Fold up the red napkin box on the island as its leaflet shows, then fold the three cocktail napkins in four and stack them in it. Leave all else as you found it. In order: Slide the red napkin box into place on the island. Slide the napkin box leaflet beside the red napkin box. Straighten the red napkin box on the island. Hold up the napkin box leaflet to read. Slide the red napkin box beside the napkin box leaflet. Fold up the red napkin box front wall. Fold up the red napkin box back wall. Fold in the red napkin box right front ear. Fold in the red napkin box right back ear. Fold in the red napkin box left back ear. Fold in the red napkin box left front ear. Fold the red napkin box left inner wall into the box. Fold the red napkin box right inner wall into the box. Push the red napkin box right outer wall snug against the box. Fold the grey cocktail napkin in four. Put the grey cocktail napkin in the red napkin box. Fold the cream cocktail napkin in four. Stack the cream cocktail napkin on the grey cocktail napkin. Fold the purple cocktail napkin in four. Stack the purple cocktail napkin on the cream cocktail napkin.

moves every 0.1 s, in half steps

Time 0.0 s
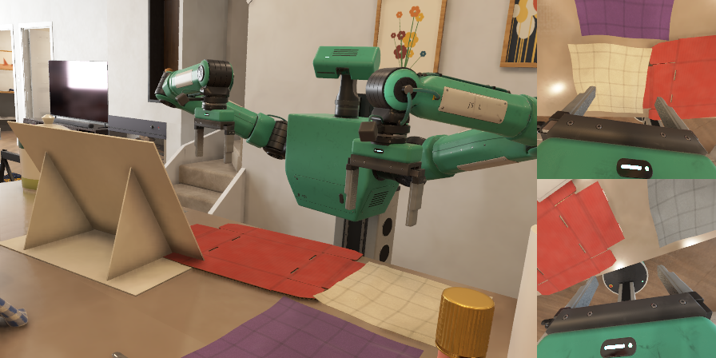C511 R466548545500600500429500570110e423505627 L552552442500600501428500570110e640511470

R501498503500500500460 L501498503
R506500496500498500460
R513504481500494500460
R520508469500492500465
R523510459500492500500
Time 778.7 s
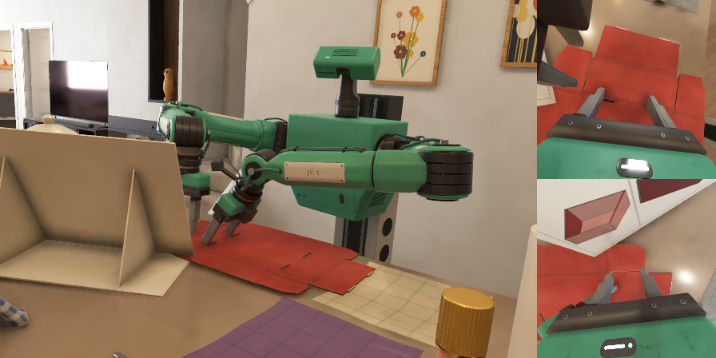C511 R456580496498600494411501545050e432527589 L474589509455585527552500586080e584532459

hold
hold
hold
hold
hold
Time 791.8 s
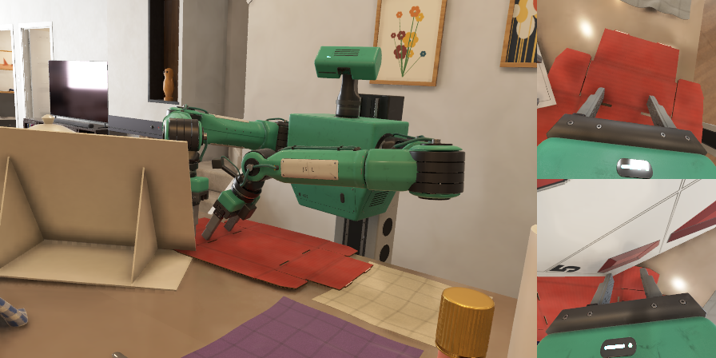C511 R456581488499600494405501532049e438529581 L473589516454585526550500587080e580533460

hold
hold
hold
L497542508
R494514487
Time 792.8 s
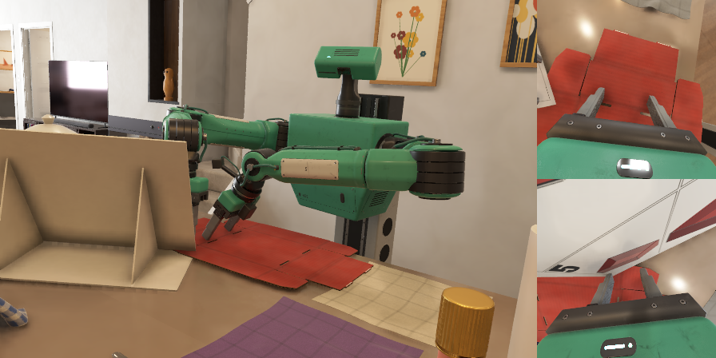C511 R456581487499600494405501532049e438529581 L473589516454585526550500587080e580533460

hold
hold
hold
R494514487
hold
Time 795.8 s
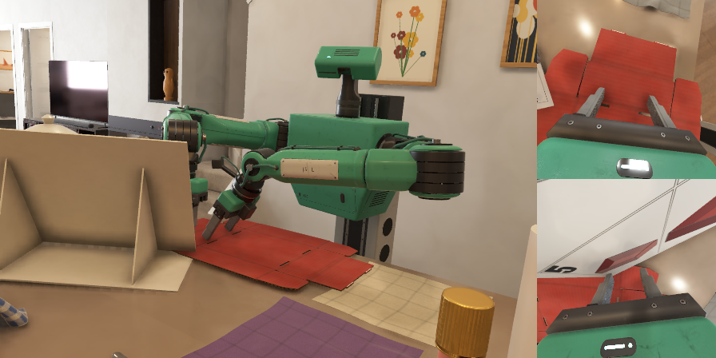C511 R455582487499600494405501532049e438530580 L473589516454585526550500586080e580533460

hold
R494516487
hold
hold
hold
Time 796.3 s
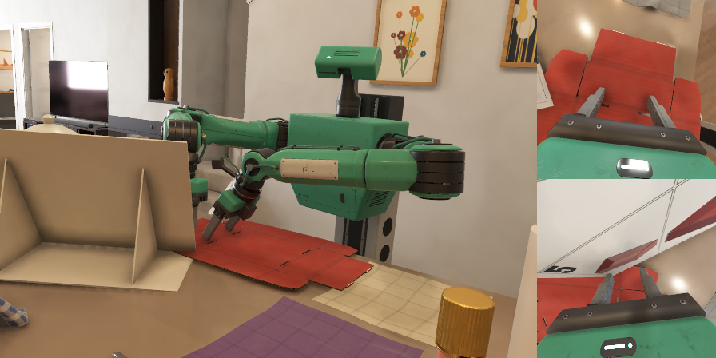C511 R455582486499600494405501532049e438530580 L473589516454585526550500586080e580533460

hold
hold
hold
hold
hold
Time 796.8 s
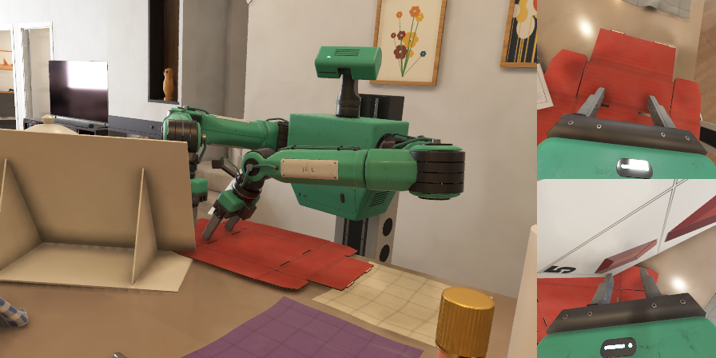C511 R455582486499600494405501532049e438530580 L473589516454585526550500586080e580533460

hold
R494516487
hold
hold
hold
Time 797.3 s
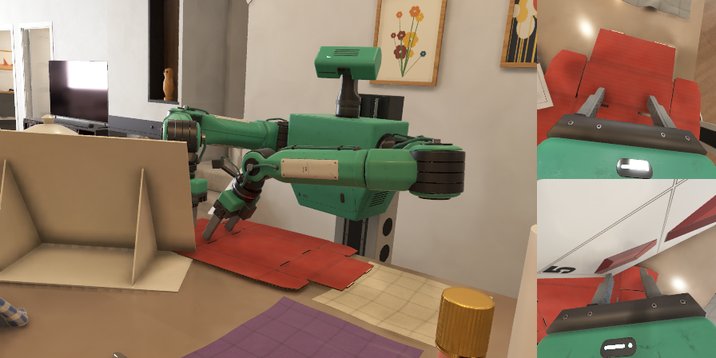C511 R455582486499600494405501532049e439530580 L473589516454585526550500587080e580533460

hold
hold
hold
hold
hold
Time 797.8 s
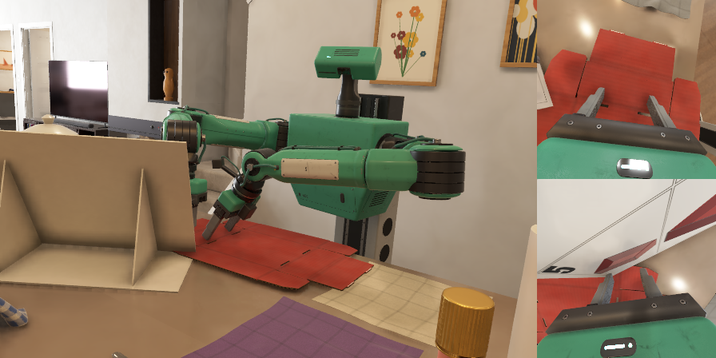C511 R455582486499600494405501532049e439530580 L473589516454585526550501587080e580533460

hold
hold
R494516487
hold
hold
hold
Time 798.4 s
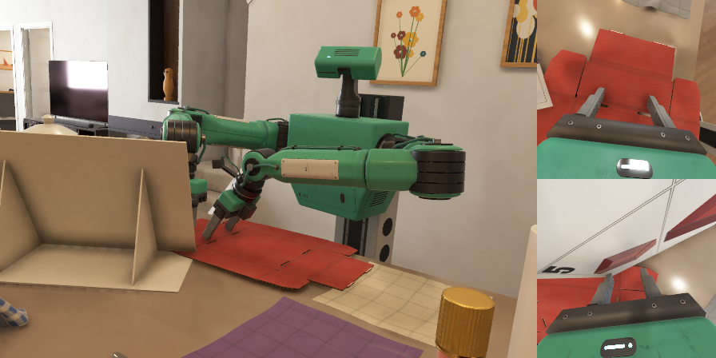C511 R455582486499600494405501532049e439530580 L473589516454585526550501587080e580533460

hold
hold
hold
hold
hold
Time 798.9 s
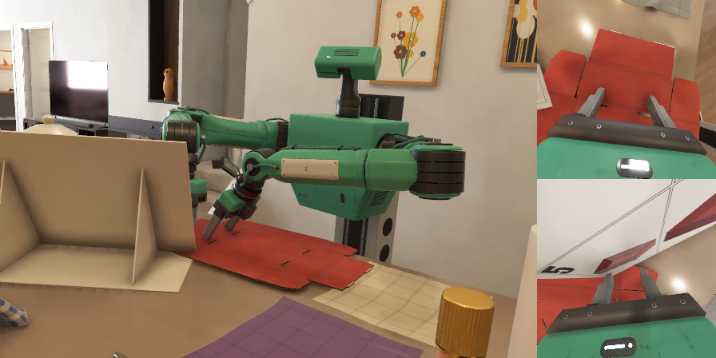C511 R455582486499600494405501532049e439530580 L473589516454585526550501587080e580533460

hold
hold
R494516487
hold
hold
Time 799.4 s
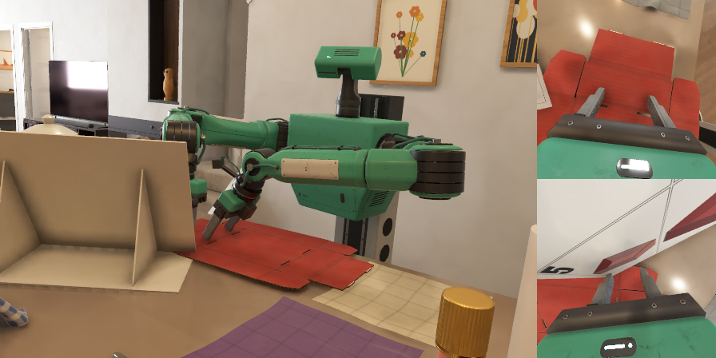C511 R455582486499600494405501532049e439530580 L473589516454585526550501587080e580533460

hold
hold
hold
hold
hold
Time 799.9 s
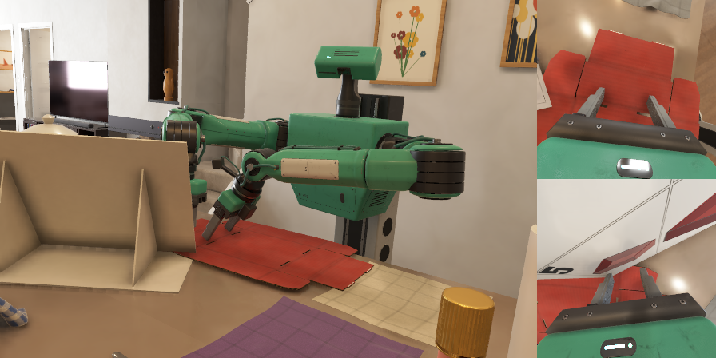C511 R455582486499600494405501532049e439530580 L473589516454585526550501587079e580533460

hold
hold
hold
hold
hold
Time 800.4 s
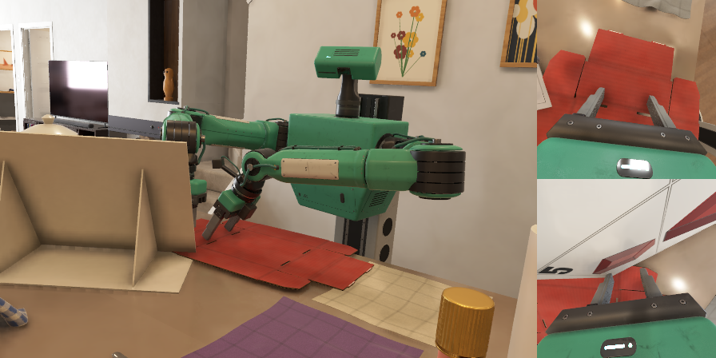C511 R455582486499600494405501532049e439530579 L473589516454585526550501587080e580533460

R497512497 L497528509
R499508504 L497512508
R500504511 L495498507
R505498517499502504504 L499482504501500498495
R506498519499504502500 L508468494508494503500e523490495
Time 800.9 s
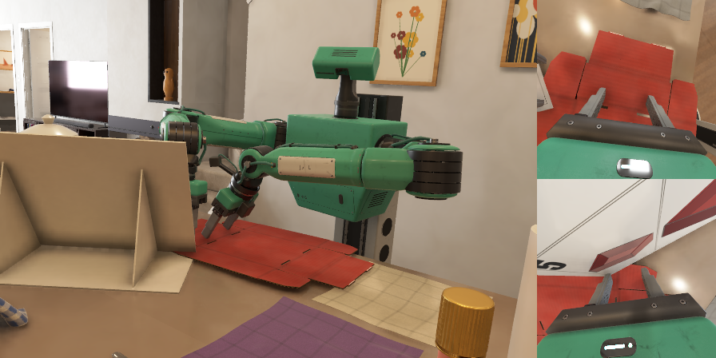C511 R455583487498600493406501533054e437529582 L472587515455585527549499587076e579532460

R508494520499506502503 L523460483514486509500
R512496521502508501500 L530460475517480510500
R513498524502508501503 L529460468520480509500
R511502527503506499500 L524460462520480509500
R513502530501506498503 L523458459519482511500
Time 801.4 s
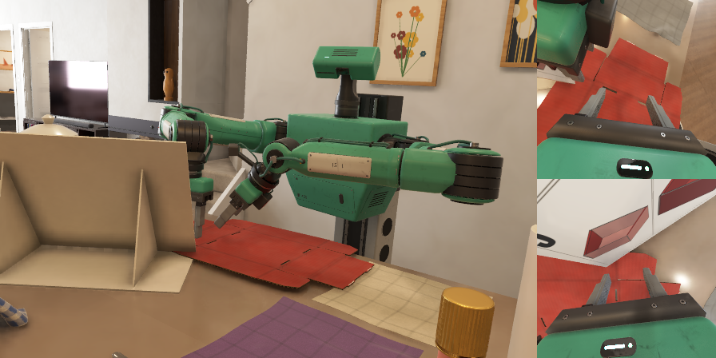C511 R458582493498600495408500539063e434528586 L479576507443576531534488593076e596532458

R520502535500506500500 L522456457517482510500
R523500536500508500504 L520454450518480509500e562506499
R528502535503506499500 L519456447518480509500e557504501
R532504535503506499503 L515456446520482509500
R537504534503506499500 L512454443520482509500
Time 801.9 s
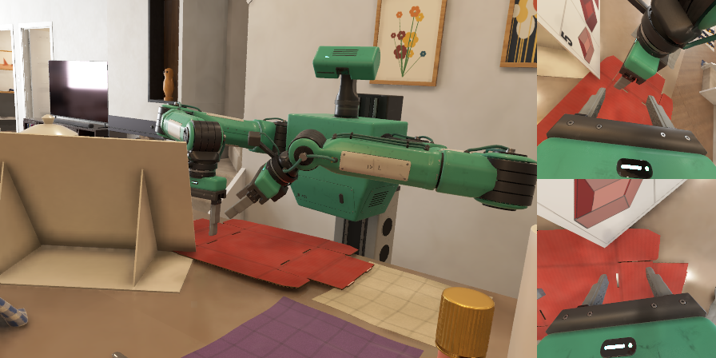C511 R465583502498600496411500545070e431527590 L484564492431565532519473594076e612534458

R540504531501506498503 L509456444518480509500
R546504527501506498500 L506456441517480510500
R547504523500506500504 L502458441517482510500
R551506518502508501500 L494460439518480509500
R553508513503508499503 L485464440518480509500e502500501
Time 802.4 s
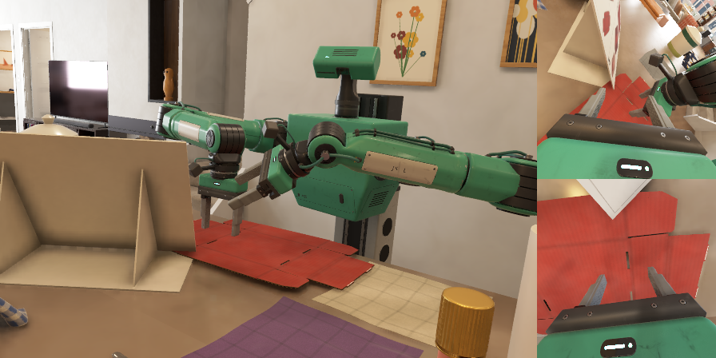C511 R478584508498600497414499551080e431527590 L485553475420553529505458591076e620537459

R554508509501506498500 L473470446517480510500
R552506504501506498503 L462480452517482510500
R551506501501506498500 L452492468514486507500
R549508499501506498504 L448506484509490505500
R548508496500506500500e523500470 L447514500
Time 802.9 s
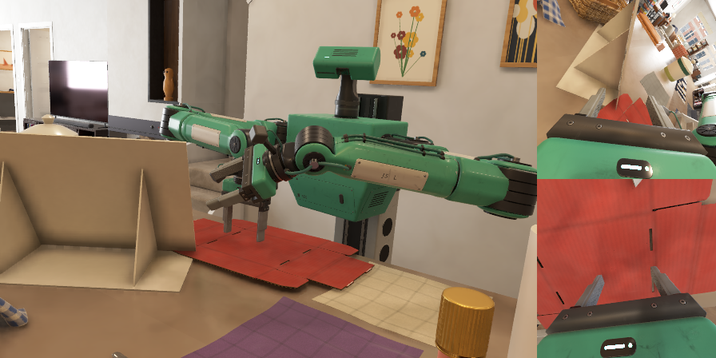C511 R491587508499600498417500555087e436528584 L473551465413544524497447585076e614538458

R546506495502506501503e525494471 L452518508500498500496
R544504495501506498500 L460518511
R541506493501506498503 L466514511500500500496
R536506494500506500500 L468514512e468500499
R532504494500506500504 L470514513499500502496
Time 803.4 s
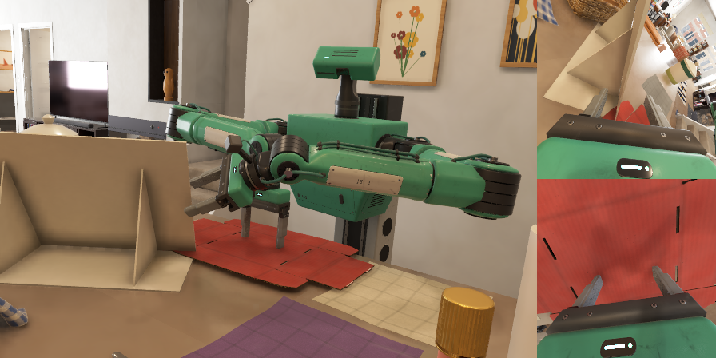C511 R502588505499600499420499560097e442527577 L463556467414544524497447585064e604538457

R525502494 L470512513
R524502494500500500503 L470514513500500500496
R518504496 L468514512
R515504499 L473512511
L482508508
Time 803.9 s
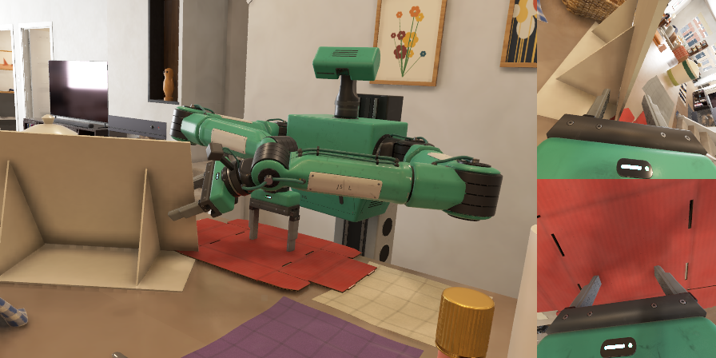C511 R507589503499600499421500561100e446527573 L455559470413544524497447585060e596540457

hold
R501500503
hold
hold
hold
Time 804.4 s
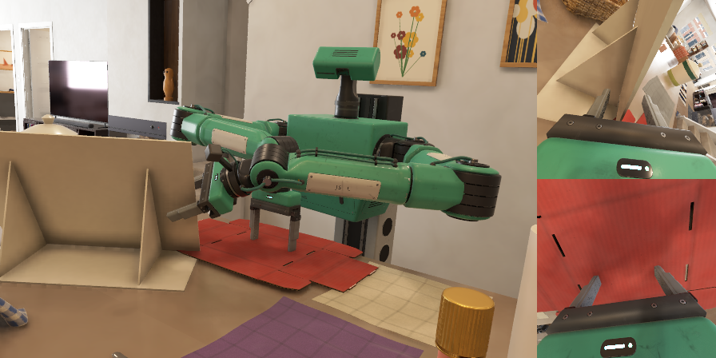C511 R507589503499600499421500561100e446528573 L455560470413544524497447585060e595540457

L501496504
hold
hold
hold
L499498502500500500460
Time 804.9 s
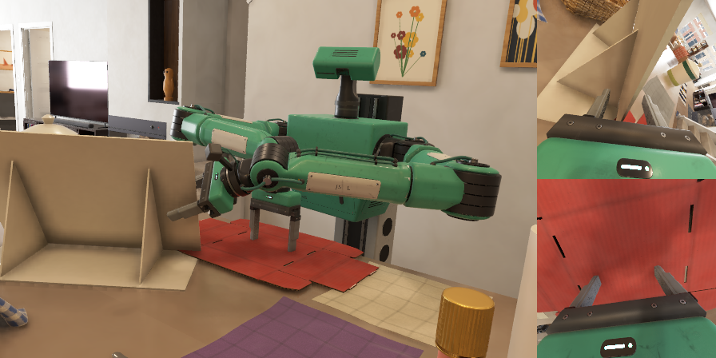C511 R507589503499600499421500561100e446528573 L455559470413544524497447585060e596540457

R501500504503498499500 L499498504500500500460
L501498504498500499460
R499502502503498499500 L501498504498500499469
R499502502502498501500
hold
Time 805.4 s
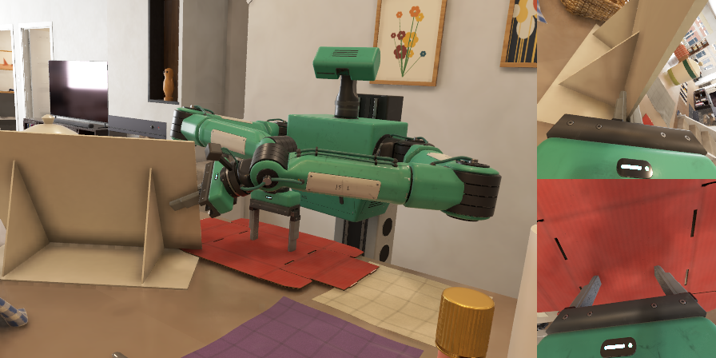C511 R507589503500600500420500560100e446528573 L455560470414544524498448585003e595540457

R501502504
hold
hold
hold
hold
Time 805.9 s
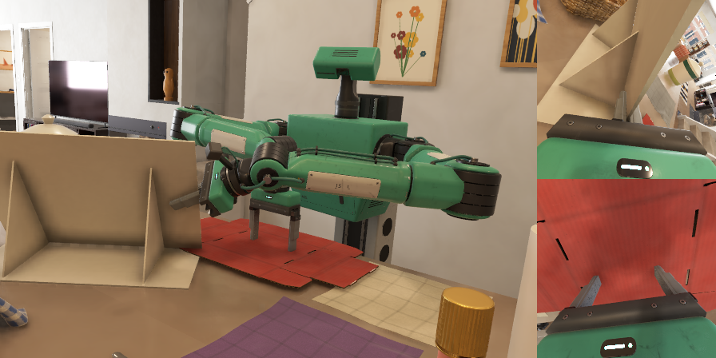C511 R507589503500600500420500560100e446528573 L455559470413544524497448586003e595539457

R499508504
R499514504
R501518503
R501522503
R499522502
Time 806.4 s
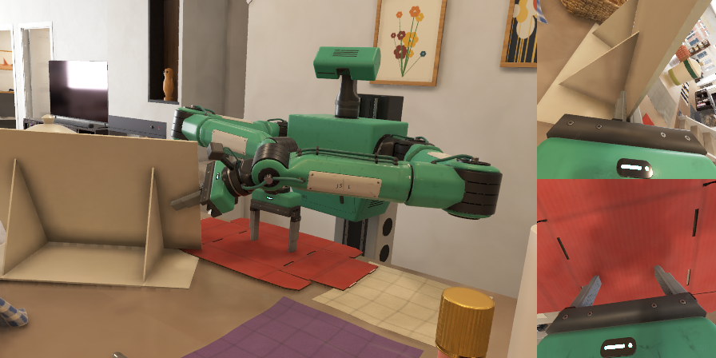C511 R507590504499600499420500560099e446528573 L456560470413544523497449586003e596539457

hold
hold
R499522504 L496496499
R499526502
R501528503 L496496499505500498500
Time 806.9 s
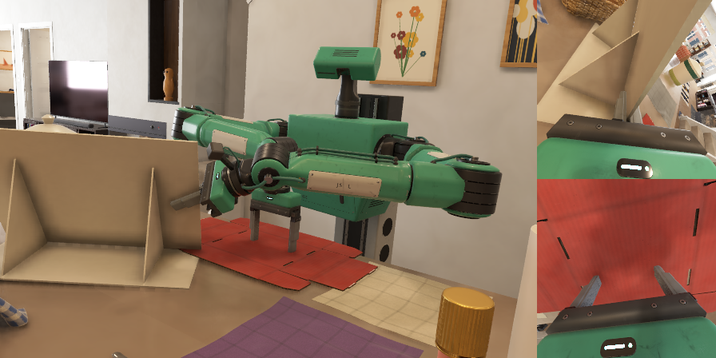C511 R507590503500600499420500560099e446529573 L456560470413544523497449586003e596539457

R502530505
R504534508
R507538509
R509540512
R512540513
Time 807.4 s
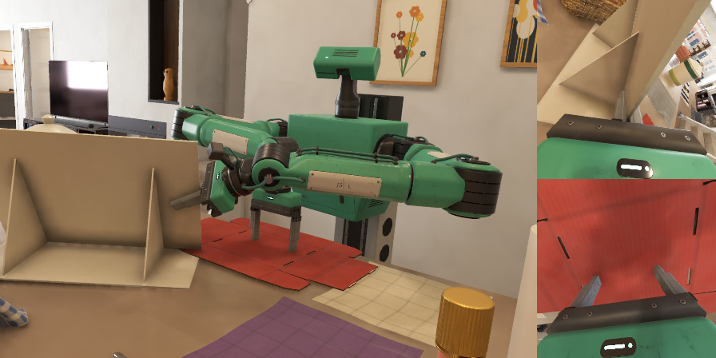C511 R508590504499600499420500560100e446528573 L456560470413544523497449586003e596539457

R514540514
R516540514
R515540516
R516540514
hold
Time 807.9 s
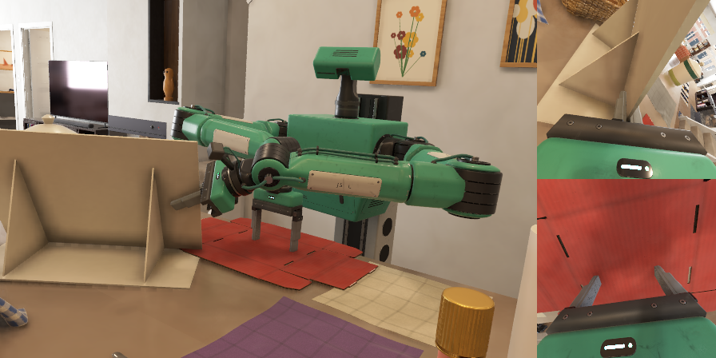C511 R508589505499600498420500560100e446528573 L456560470413544523497449586003e596539457

hold
hold
hold
L494498498
L492498497
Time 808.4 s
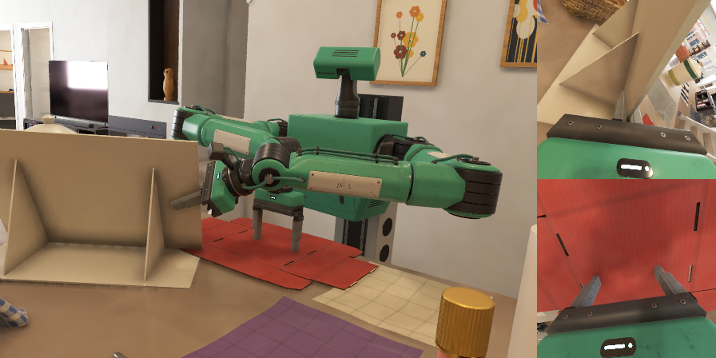C511 R509590505499600499420500560100e446528573 L456560471413544523497449586003e596539457

L492498497503502499500
hold
L491500495
R508542507
hold
L489502496503502499500
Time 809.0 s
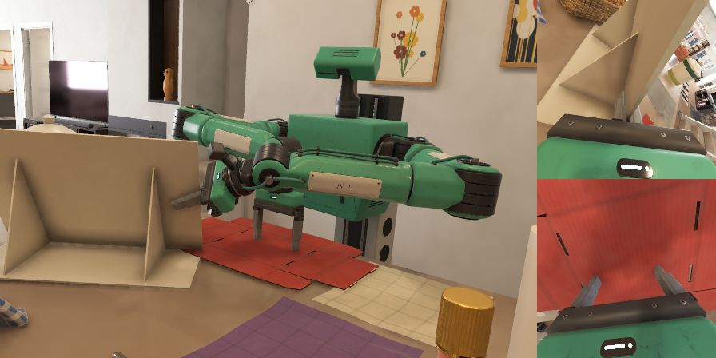C511 R509590505499600498420500560100e446528573 L456560471413544523498449586003e596540457

hold
hold
L489502494
L489502494504502499500
hold
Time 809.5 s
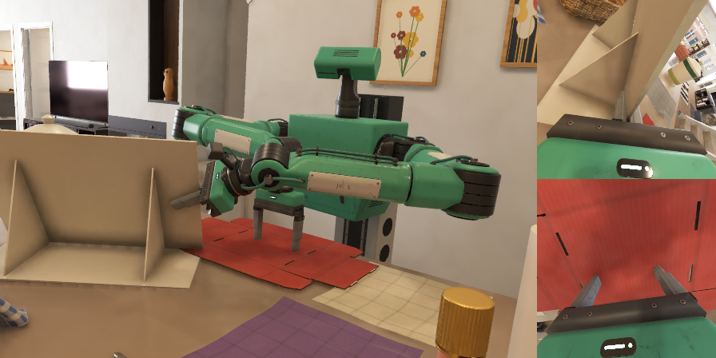C511 R509590505499600498420500560100e446528573 L456559470413544524498449586003e595540457

L489504496503502499500
hold
hold
hold
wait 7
L489504494
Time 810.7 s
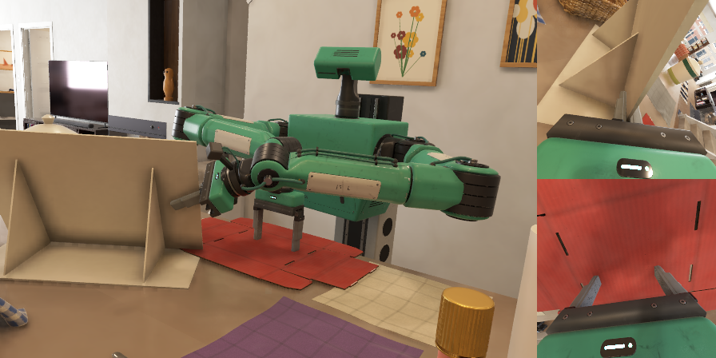C511 R509590505499600499420500560100e446529573 L455560470414544524499449586003e595541457

hold
hold
R504544506 L489506494503502499500
hold
L487506493
hold
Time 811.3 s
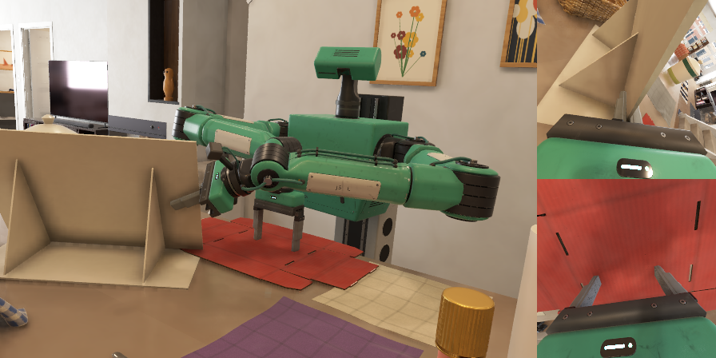C511 R509590505499600499420500560100e446529573 L455560470414544525499449586003e595541457

hold
hold
L487508493503502499500
hold
hold
hold
hold
hold
R504542506
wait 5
L487508493503502499500
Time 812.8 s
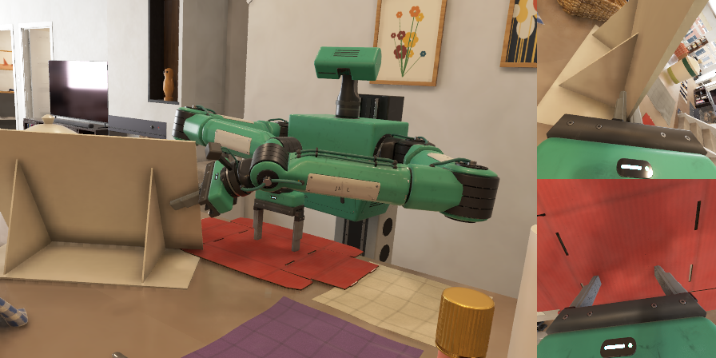C511 R509590505499600499420500560100e446529573 L455560470414544525500449586003e594541457

hold
hold
hold
L487508493503504499500
hold
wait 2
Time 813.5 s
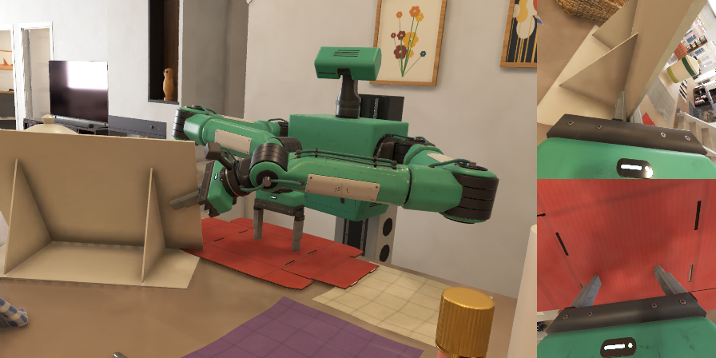C511 R510590505499600499420500560100e446529573 L455559470414544526500449586003e594542457

L487510493501504498500
hold
hold
L489510494503504499500
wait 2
L487510493503504499500
hold
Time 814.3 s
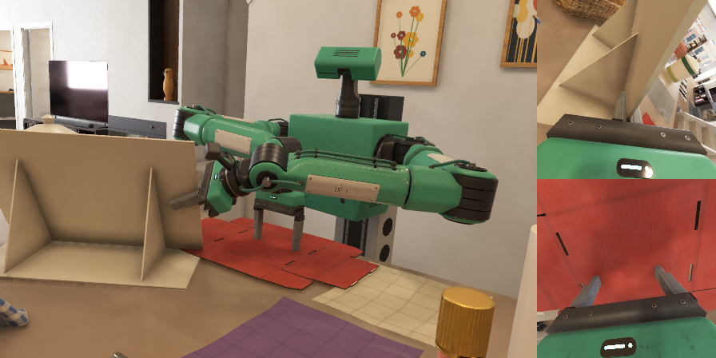C511 R510590505499600499420500559100e446529573 L455560470414544527501449586003e594542457

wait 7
L487510493501504498500
hold
hold
hold
L487510493503504499500
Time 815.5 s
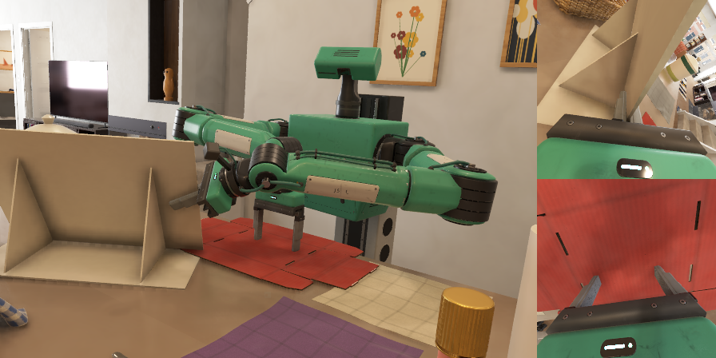C511 R510590505499600499420500559100e446529573 L455560470414544527502450586003e594543457

hold
L487510493501506498500
hold
hold
hold
hold
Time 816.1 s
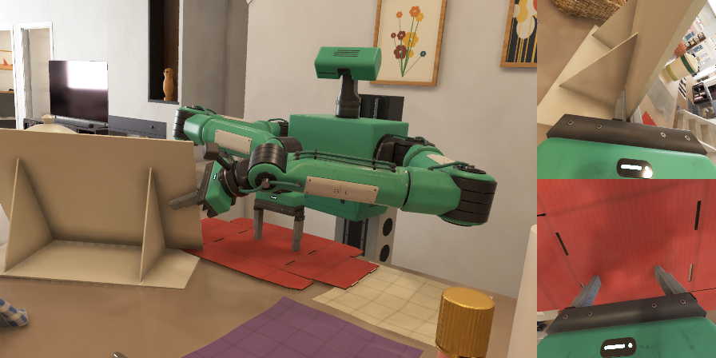C511 R510590505499600499420500559100e446529573 L455560470415544528503450586003e593543457

hold
R502544505
hold
hold
hold
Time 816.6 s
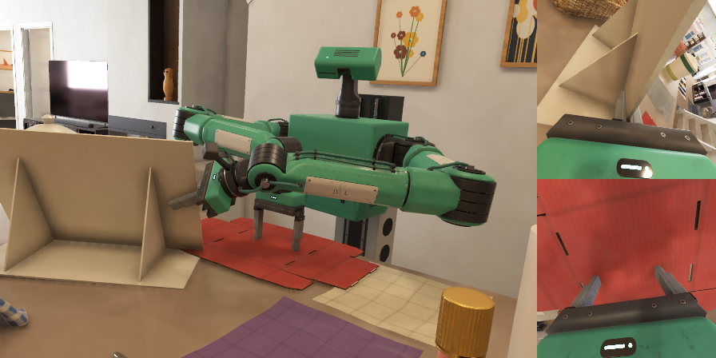C511 R510590505499600499420500559100e446529573 L455560470415544529503450586003e593544458

hold
hold
hold
hold
R503542503 L489510494501506498500
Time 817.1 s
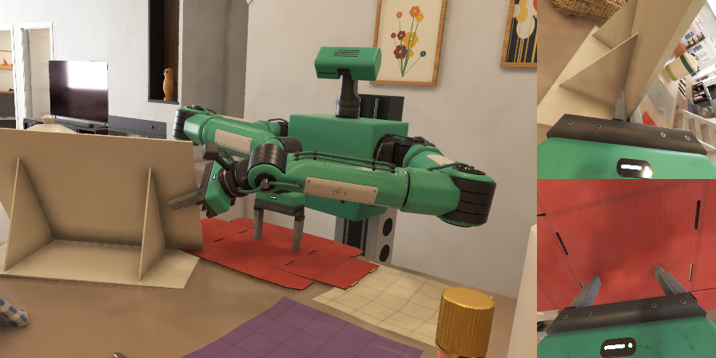C511 R510590506499600499420500559100e446529573 L455560470414543529503450586003e593544458

hold
R503544503
L489510494501506498500
hold
R503542503 L489512494501508498500
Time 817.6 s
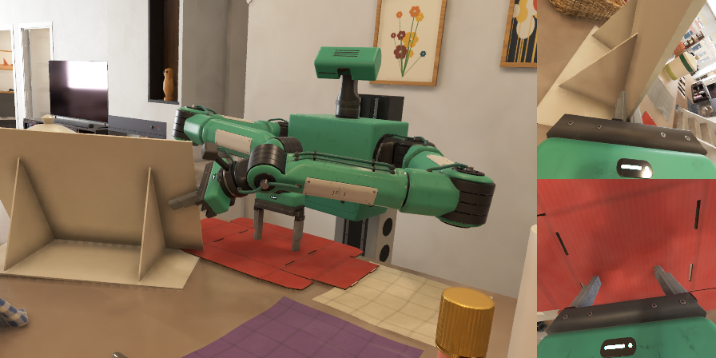C511 R510590506499600499420500560100e446529572 L455560470415543529504450586003e593544458

hold
L489512494501508496500
hold
R503544503 L489512494501510498500
hold
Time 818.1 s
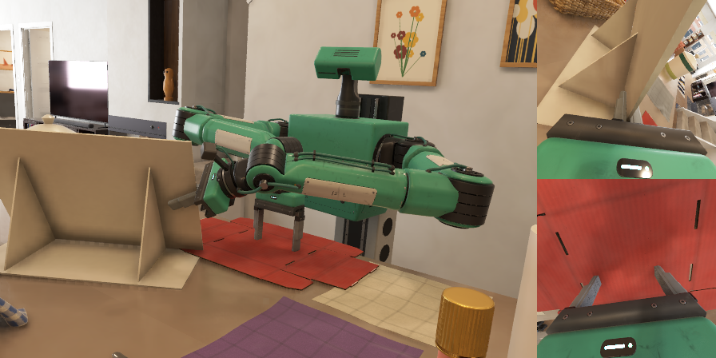C511 R510590506499600499420500560100e446529572 L454560471415543530505450586003e592545458

hold
hold
L489512494
hold
hold
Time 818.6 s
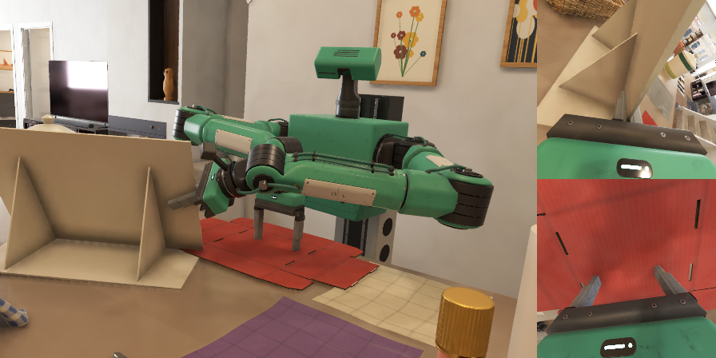C511 R510590506499600499420500560100e446529572 L454560471415543531506450586003e592545458

hold
hold
hold
hold
R501542503
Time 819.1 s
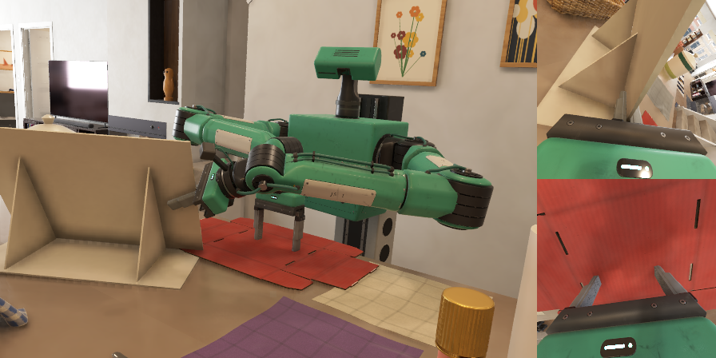C511 R510590506499600499420500560100e446529572 L454560471415543531506450586003e592545458

hold
hold
hold
hold
L489512494
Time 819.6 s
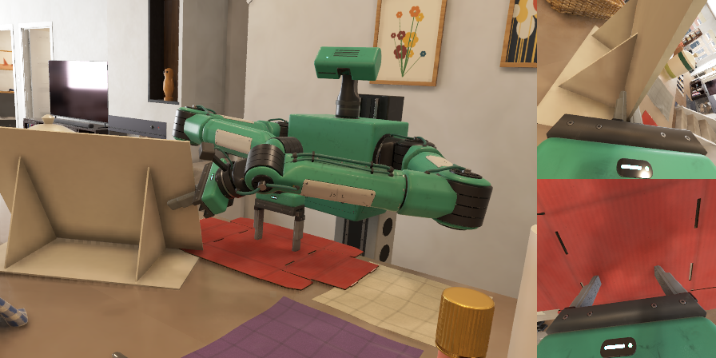C511 R510590506499600499420500560100e446529572 L454560471415543532507450586003e592545458

R501544503
L489512494501508496500
hold
R501542503 L489512494
hold
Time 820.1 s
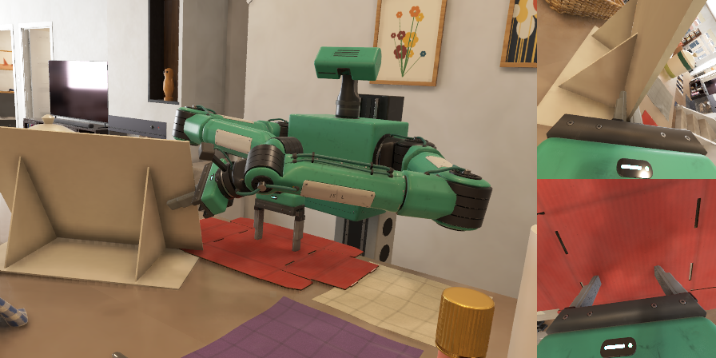C511 R510590506499600499420500560100e446529573 L454560471416543532507450586003e592546458

hold
hold
L487512493501508496500
hold
hold
R502544501
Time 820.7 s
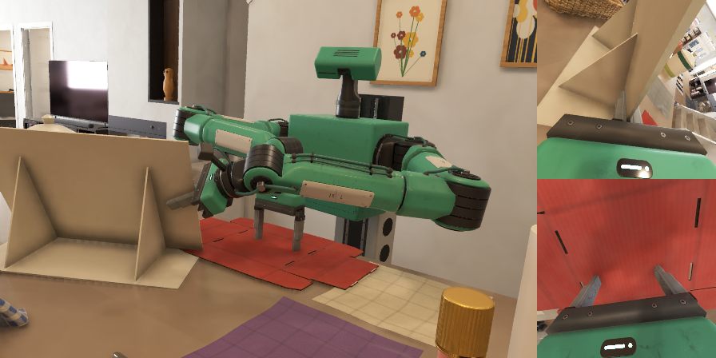C511 R510590506499600499420500560100e446529573 L454560471416543533508450586003e591546458

hold
hold
hold
R501542503
hold
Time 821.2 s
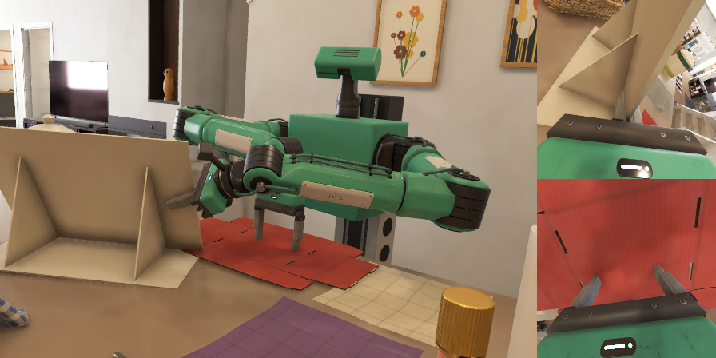C511 R510590506499600499420500560100e446529572 L454560471416543533508450586003e591546458

hold
hold
hold
R501544503
hold
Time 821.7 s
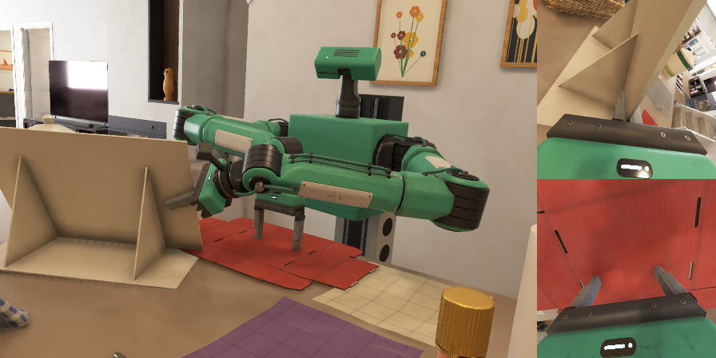C511 R510590506499600499420500560100e446529572 L454560471416543534509450586003e591546458

L492512493501504498500
hold
hold
hold
L489514494
hold
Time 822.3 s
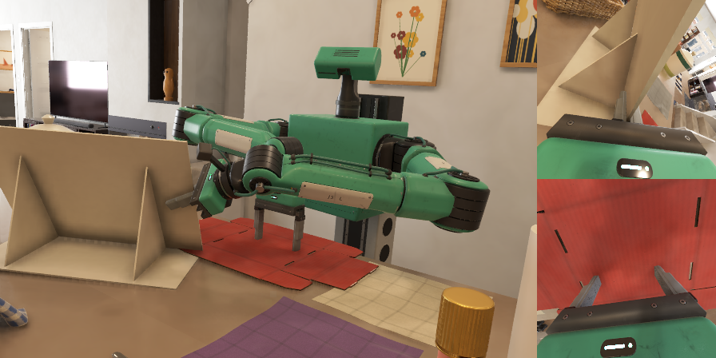C511 R510590506499600499420500560100e446529573 L453560471416542534509450586003e591547458

L489514494499506496500
R502542501
hold
hold
L489514494
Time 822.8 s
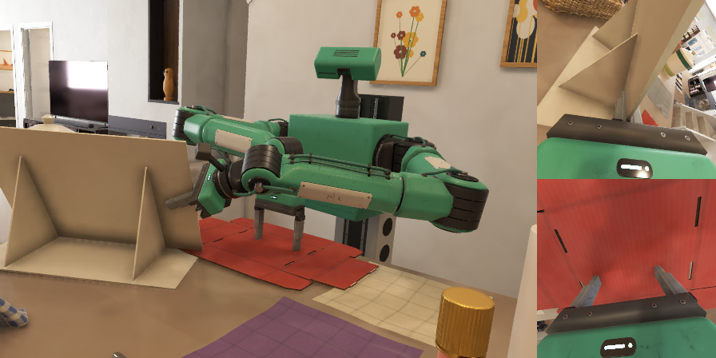C511 R510590506499600499420500560100e446529572 L453560471416543534509450586003e590547458

hold
hold
hold
hold
hold
